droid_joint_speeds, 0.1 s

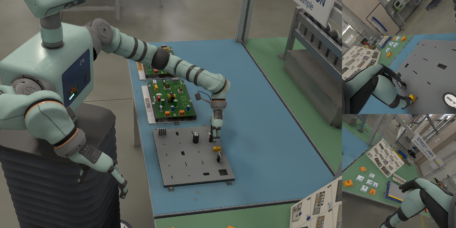R joints 54 131 -42 118 133 -62 32, 366 -434 422, 0 0 -100, 100 0 0, 81, tips 13 -10 103, 18 89 104, 3 90 105. L joints 43 45 -36 76 108 -78 -29, 525 215 79, -2 0 -100, -33 95 1, 29, tips 13 -11 105, 13 -68 106, 6 -36 62. Torso joints 311. Base. Camera 635 -942 1040, -19 78 -60, 96 27 4

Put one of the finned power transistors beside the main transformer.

[0.00, 0.01, 0.00, 0.01, 0.00, 0.00, 0.00, 0.00, 0.000, 0.000, 0.000, 0.000, 0.000, 0.000, 0.000, 0.000, 0.000, 0.22, -0.38, -0.11, -0.42, -0.44, 0.33, 0.25, 0.64, 0.000, 0.000, 0.000, 0.000, 0.000, 0.000, 0.000, 0.000, 0.000, 0.000, 0.000, 0.000, 0.00]
